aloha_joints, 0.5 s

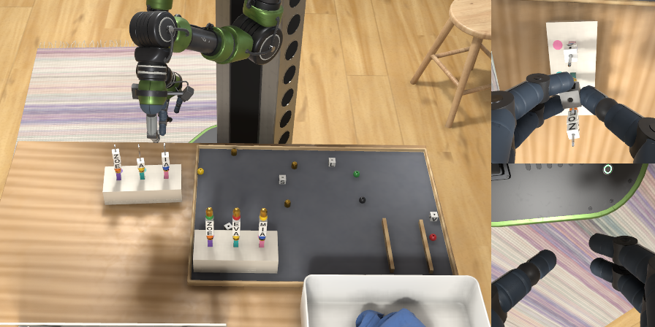R joints -20 -12 37 14 -64 10, 73 -199 505, 0 0 -100, 100 0 0, 27, tips 0 -23 145, 12 22 147, -12 22 147. L joints -7 8 118 -26 -94 -146, 526 213 1013, 0 0 -100, 81 59 0, 7, tips 0 13 145, 12 -8 145, -12 -13 147. Torso joints 684. Base. Camera 1283 1043 2102, -54 -42 -73, -63 78 2
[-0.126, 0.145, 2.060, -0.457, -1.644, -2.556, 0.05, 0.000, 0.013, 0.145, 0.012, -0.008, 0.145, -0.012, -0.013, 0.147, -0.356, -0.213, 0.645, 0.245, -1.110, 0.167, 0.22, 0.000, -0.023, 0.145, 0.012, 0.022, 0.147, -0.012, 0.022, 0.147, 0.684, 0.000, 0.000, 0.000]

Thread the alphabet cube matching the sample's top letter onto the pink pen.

[-0.108, 0.124, 2.069, -0.430, -1.628, -2.578, 0.00, 0.000, 0.007, 0.143, 0.012, -0.007, 0.145, -0.012, -0.004, 0.143, -0.356, -0.213, 0.645, 0.245, -1.110, 0.167, 0.22, 0.000, -0.023, 0.146, 0.012, 0.021, 0.147, -0.012, 0.021, 0.147, 0.684, 0.000, 0.000, 0.000]
